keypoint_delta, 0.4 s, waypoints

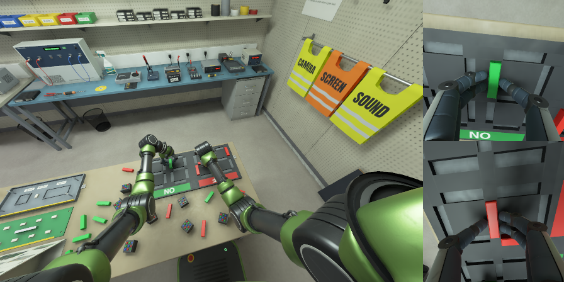R -57 813 505, 0 100 0, 24 0 -97, 20, tips 0 -19 145, 12 18 146, -12 18 146. L -275 813 499, -1 100 -1, 97 2 25, 21, tips 0 18 145, 12 -19 146, -12 -19 146. Base. Camera 1626, 0 76 65, 100 0 0

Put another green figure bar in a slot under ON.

R526457477501500510498500490t500495500i500505500m500505500 L459453469506501507494501489t500505500i500496500m500496500 B500500500
